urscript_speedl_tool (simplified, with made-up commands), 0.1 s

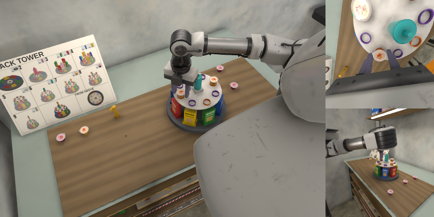R 29 709 636, 0 100 0, 90 0 -43, 40. Base. Camera 862, -4 78 62, 100 6 0

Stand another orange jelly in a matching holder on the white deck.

speedl(in_tool([0.000, 0.000, 0.000, 0.00, 0.00, 0.00]), a=5)
rq_move(144)
set_base([0.000, 0.000, 0.00])
